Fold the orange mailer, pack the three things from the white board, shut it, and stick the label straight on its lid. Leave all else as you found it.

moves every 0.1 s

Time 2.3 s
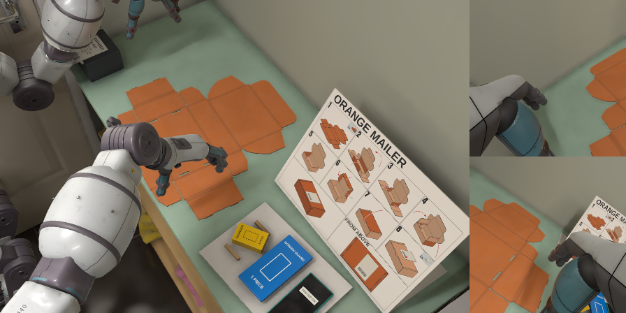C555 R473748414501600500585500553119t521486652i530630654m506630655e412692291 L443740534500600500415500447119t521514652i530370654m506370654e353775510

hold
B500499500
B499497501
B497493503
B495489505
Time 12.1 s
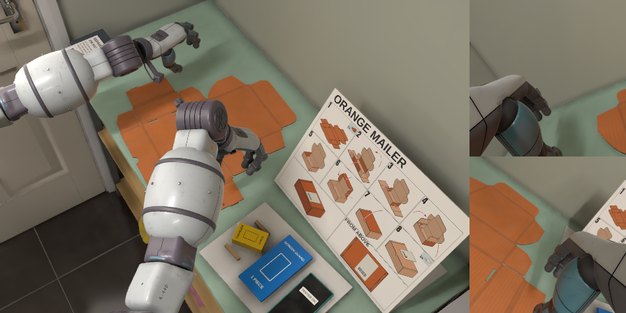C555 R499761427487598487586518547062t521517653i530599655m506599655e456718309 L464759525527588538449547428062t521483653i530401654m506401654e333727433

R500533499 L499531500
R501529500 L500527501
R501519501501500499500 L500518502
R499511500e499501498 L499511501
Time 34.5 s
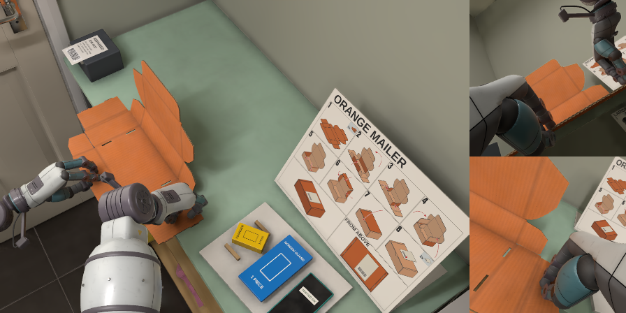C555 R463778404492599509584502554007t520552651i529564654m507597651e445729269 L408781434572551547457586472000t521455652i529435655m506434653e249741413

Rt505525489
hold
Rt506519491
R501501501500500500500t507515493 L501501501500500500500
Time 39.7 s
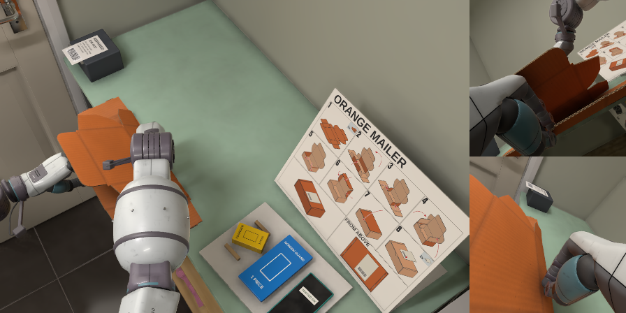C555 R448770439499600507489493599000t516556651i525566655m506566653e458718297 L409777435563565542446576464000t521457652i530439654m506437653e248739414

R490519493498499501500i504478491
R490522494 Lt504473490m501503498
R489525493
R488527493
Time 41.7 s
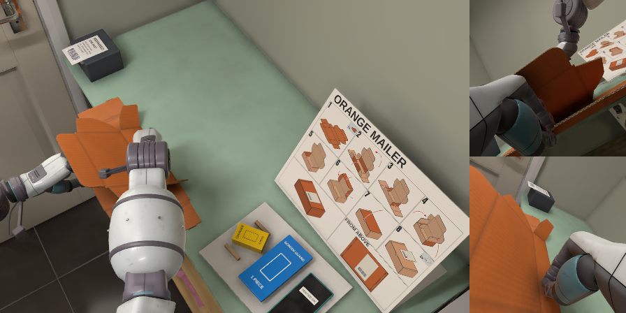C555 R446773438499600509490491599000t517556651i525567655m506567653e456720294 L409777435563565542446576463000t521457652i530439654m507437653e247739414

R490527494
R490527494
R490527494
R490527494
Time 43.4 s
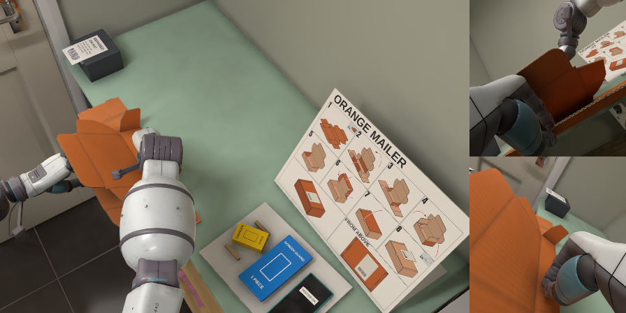C555 R446775439498600505467494594000t517555652i526565655m506566653e460716300 L408777435563565542446576463000t522457652i530439654m507437653e247739414

R510513508493489504500 L503498502499500501500
R519510512493494507500 L506496504496500506500
R527508516493498509500 L508493505492500512500
R529506518494500510500 L510492506490501516500t506473490m499501500
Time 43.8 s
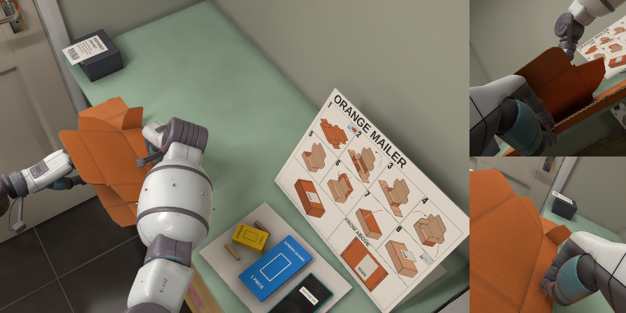C555 R452775443488599497458498591000t517555652i527564655m506566653e460713311 L410775436558571539441570460000t522457652i530439654m507437653e249738418

R527505518495500508500t506520492i502485494m500495498 L508495504489501518500
R524503515496500506500t505513495i503489496m499498499 L506497504489501518500
R524497513498500504500t504505498i503495498m499500500 L506498502488501518500
R529488506499500502500t502498500i501500500m499503501 L506498503488500518500e528482535
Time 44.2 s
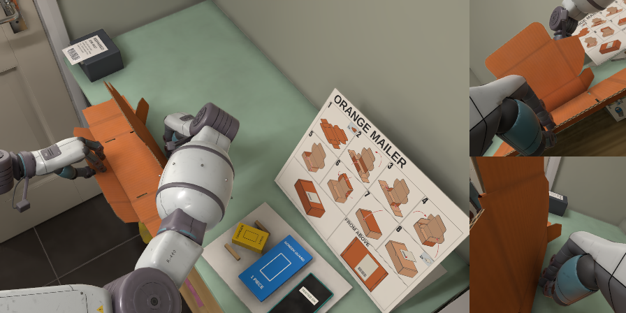C555 R462774449479597492458498591000t519555652i531564655m505566653e458709324 L412773438541587528428550452000t522457652i530439654m505436653e257732431

R535481496t502498500 L507499503488500518500e530482533
R538483481t501498500 L508500504489500518500
R536492467e514491476 L508500504489501518500
R534500457m501499500e514495468 L508501504488501518500
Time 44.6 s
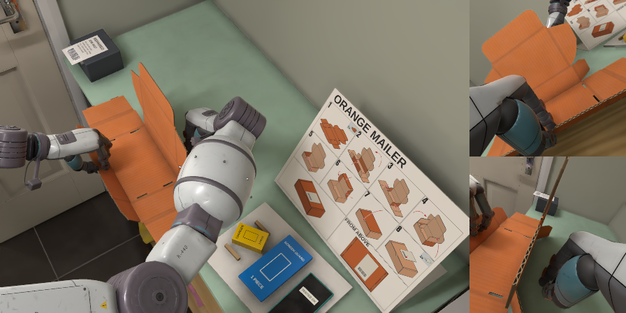C555 R476767443478597492458498591000t519552652i531565655m505569654e463704322 L415772439521597514420525446000t522457652i530439654m505436653e269726442

R532498457500501500500t502501500e513496465 L509500504488500517500
R525499462503504500500 L509501504488500517500
R515502468506508499500 L508503505489500517500
R508503473509511497500 L509503506489500517500
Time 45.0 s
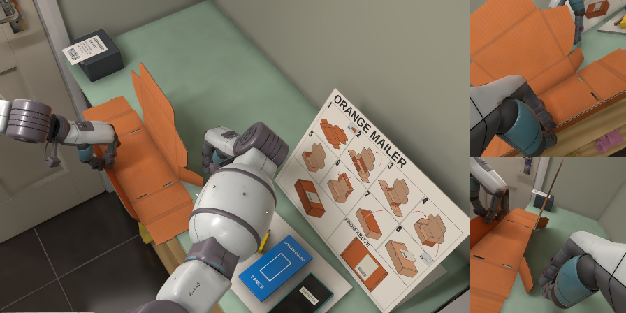C555 R487765429479598497463495593000t519552652i531565655m506568654e467704305 L417772441499600499417499444000t522457652i530439654m505436653e282722449

R505501477511513496500 L510502506489500517500
R502502478512514496500i500499500 L511503506489500517500
R501503479513515496500i500498499 L510504506490500516500
R500503479513515496500 L504503501495500507500
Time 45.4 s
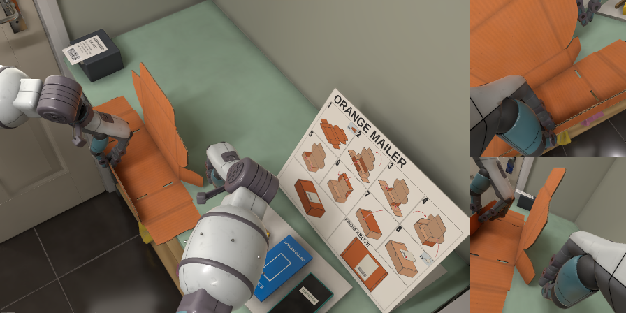C555 R489765421487598517481481596000t519552652i531565655m506568654e465709282 L420772442477596485420473446000t522457652i530439654m506436653e297719452

R501502479513515496500 L496500497501500498500
R500501479513515496500e488504451 L489500494505500492500
R498501480512513496500i499499500 L489499494506500491500e476502500
R498502487508508497500 L493501496504500494500
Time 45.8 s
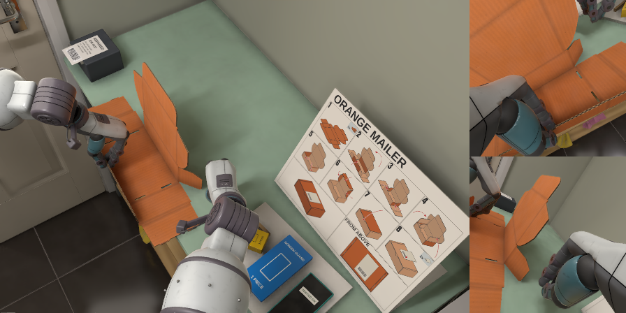C555 R490764413498594535499465594000t519552652i531565655m506568654e461710263 L418771441484598489418481445000t522457652i530439654m505436653e291720452

R499503495504503499500
hold
hold
R500502500
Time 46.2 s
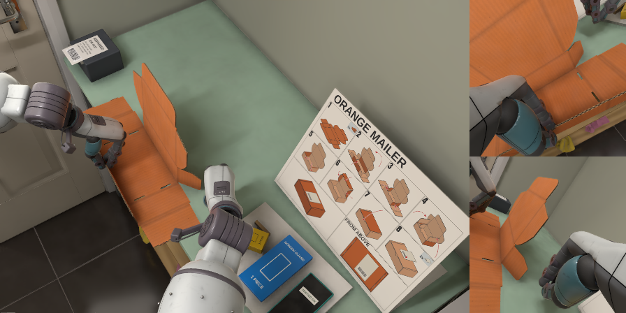C555 R490765412499592538501462592000t519552652i530565655m506568654e460711260 L418771441486599491418483445000t522457652i530439654m505436653e290720452

Ri500498499 L499501499
hold
R499502499 L498501498t504473490
R499503499 L497501498
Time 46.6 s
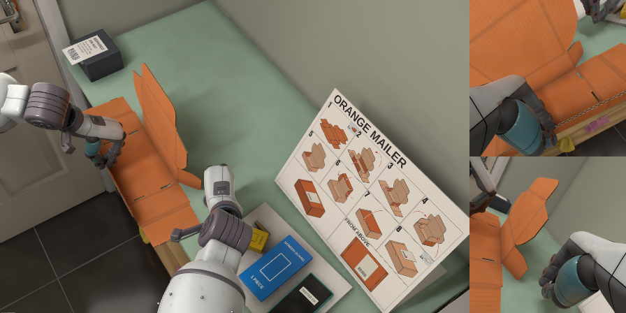C555 R490765412499592538501462592000t519552652i531565655m506568654e460711260 L418771441486599491418484445000t522457652i530439654m505436653e290720451

hold
hold
hold
R495500491505504499500 L504501504499508501500
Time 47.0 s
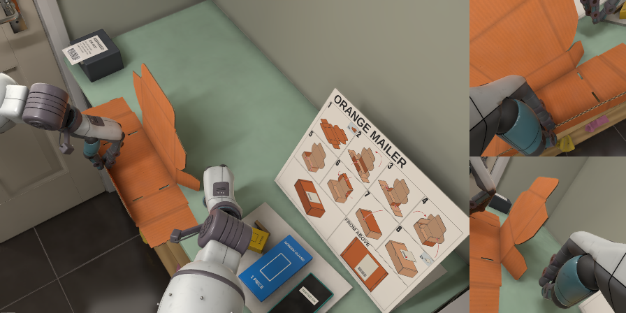C555 R489765412499592538501462592000t519552652i531565655m506568654e460711260 L417771440486599491418484445000t522456653i530439654m505436653e289720451

R489498483511508498500 L510501509499515500500
R485498478514510497500 L516500515499519500500
R484497479515509497500 L519501517499520500500
R485498480515509497500 L522501520499520500500
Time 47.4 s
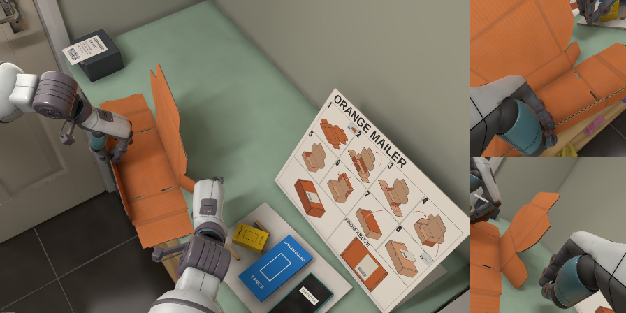C555 R485763405508585553509447584000t519552652i531565655m506568654e452713246 L422771445484599494408483466000t522457653i530439654m506437653e293716455

R485499481515509497500 L522502522499520500500
R485499481515510497500 L522501522499520500500
R485498480515510497500 L521500521499520500500
R485498479515510497500 L521501520500519500500
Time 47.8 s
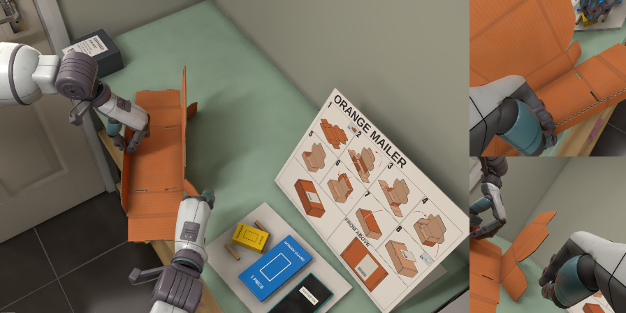C555 R480762398518572567517431570000t519552652i531565655m506568654e434725236 L431771455483598498402483493000t522457653i530439654m506437653e301711458

R487498481514509497500 L521502521500519500500
R491500488509506498500 L522501521499519500500
R497501495504503499500 L522501521499520500500e530486502
L521502520500519499500
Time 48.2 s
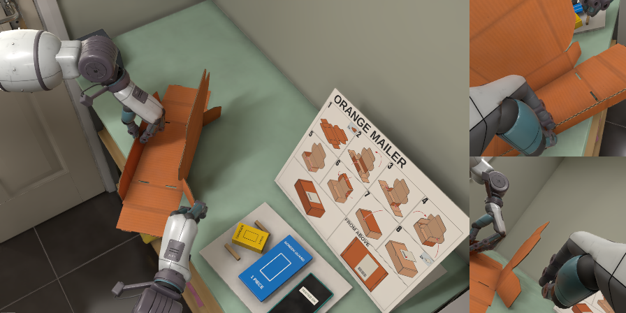C555 R476761393526562574520422559000t519552652i531565655m506568654e423730231 L439771463483599502403483519000t522457653i530439654m506437653e312706460

L518504518500517499500
Ri500499500 L510510510500511500500
L504513504t503473489m501501500
L500514502
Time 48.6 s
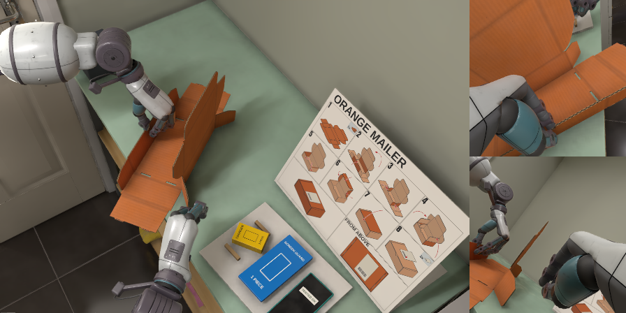C555 R476760393526562574521421558000t519552652i531565655m506568654e423730231 L445772468485599504407484534000t523457653i530439654m506437653e320704459

Lt502472489i499518491m501505497
hold
hold
hold
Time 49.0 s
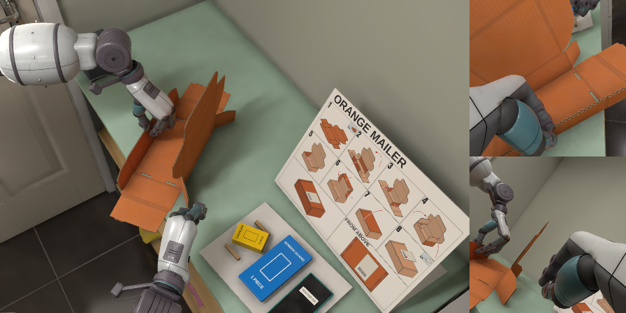C555 R476761393526562574521421558000t519552652i531565655m506568654e422730231 L445772467485599504407484534000t522458653i528440653m507439652e320704458

Ri500498499
hold
R503499504t502502500
R504499505
R504499505
hold
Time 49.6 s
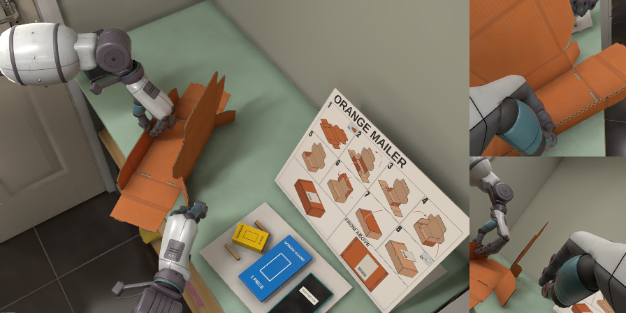C555 R476760393526562574521421558000t519553652i531565655m506568654e423730232 L445772467485599504407484534000t522458653i528440653m507439652e321704459

hold
hold
hold
Re497503501
Re494505502
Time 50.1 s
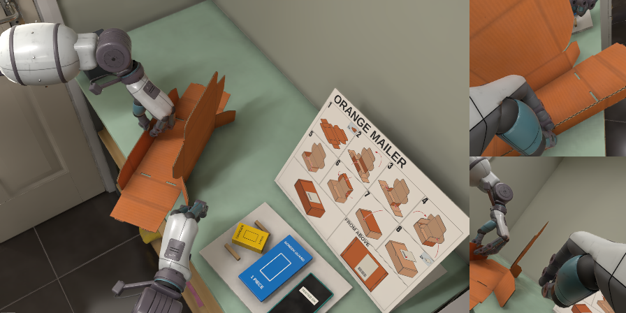C555 R476760394526562574521421558000t519553652i531565655m506568654e422731232 L445772467485599504407484534000t522458653i528440653m507439652e320704459

Re493506502
Re494504502
Re495504502
Re495503502
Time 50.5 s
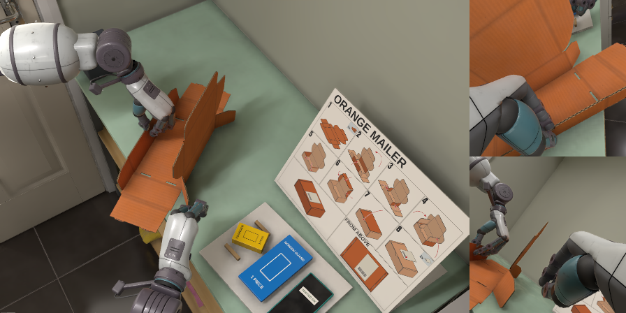C555 R477760394526562574521421558000t519553652i531565655m506568654e420733233 L445772467485599504407484534000t522457653i528440653m507439652e320704459

Re496503502
Re496503502
Rt501501500
Re497503501
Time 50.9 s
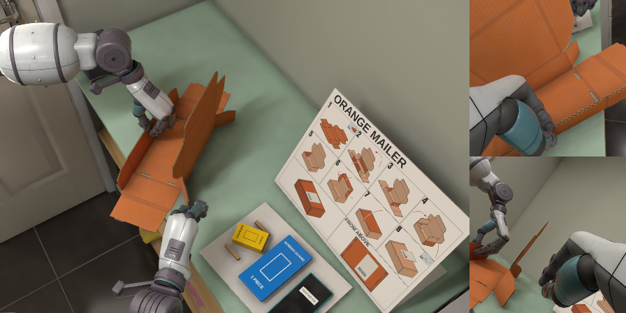C555 R477760394527562574521421558000t519553652i531565655m506568654e418734233 L445772467485599504407484534000t522457653i528440653m507439652e321704458

hold
R501502502e496503502
R502503505t501501499e495505505
R505516518502501499500e490517522 L502513502
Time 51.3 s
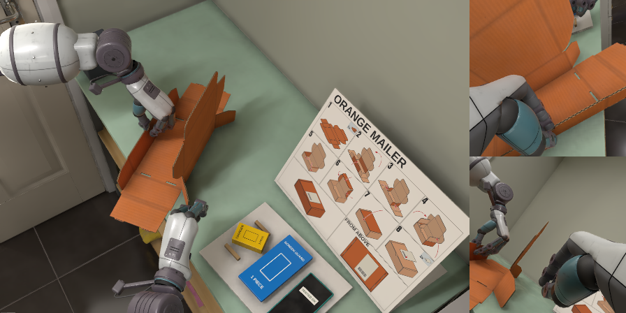C555 R477761394527562574521421558000t519553652i531565655m506568654e417735234 L445772467485599505407484534000t522457653i528440653m507439652e320704458

R509530533504502499500e484529541 L504513501
R508537541504503499500e479534552 L504514501
R502533539504503499500 L502515502
R481522526502502499500
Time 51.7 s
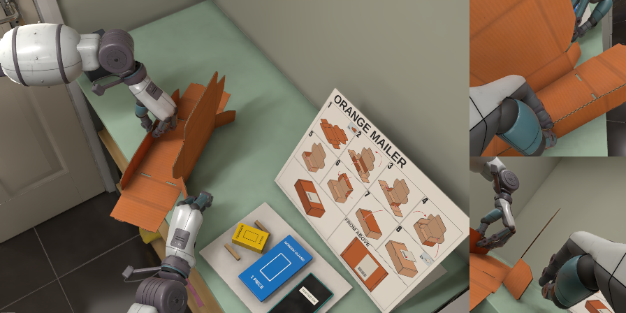C555 R478773409530556577521417552000t519552652i531565655m506568654e409746252 L446772467485599505408484535000t522457652i528440653m507438652e322704458

R461510513
R453502508
R457501511
R466501520
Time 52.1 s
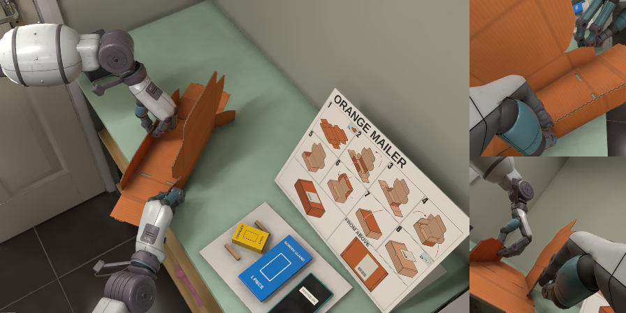C555 R462774412531556577521417552000t519552652i531565655m506568654e395752254 L446772467485599505408484534000t522456652i528440654m507438652e322704458

R473501528
R481501536
R489502540
R499502542
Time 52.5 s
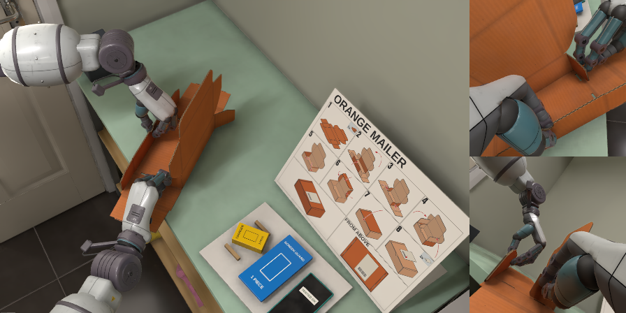C555 R453774426531556577521417552000t519552652i531565655m506567654e389756265 L446772467485599505408484534000t522456652i528440654m507438652e322704458

R507502541
R520502533
R529502523
R524503512
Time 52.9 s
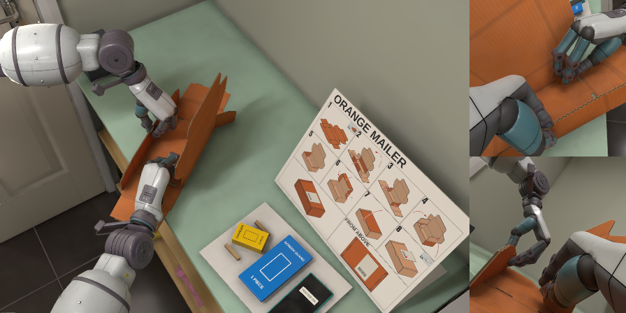C555 R460774438531556577521417552000t519552652i531565655m506567654e395757278 L446772467485599505407484535000t522456652i528440654m507438652e322704458

R509500505
R486491501498500501500
R468480499496500501500
R460474492496500501500
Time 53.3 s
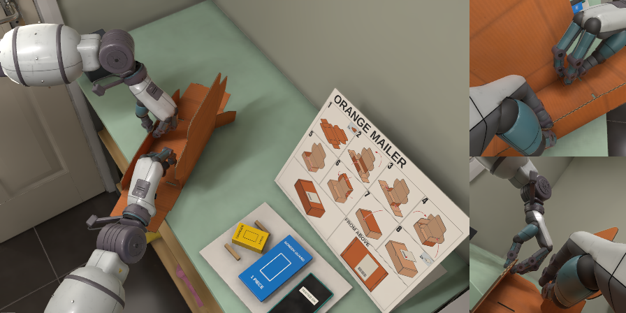C555 R453769437530559575522419555000t519552652i531565655m506567654e394757276 L446772467485599505408484535000t522456652i528440654m507438652e322704458

R461475484496500502500
R460481482496500502500t502502500
R458486485496500502500
R454494490496500502500
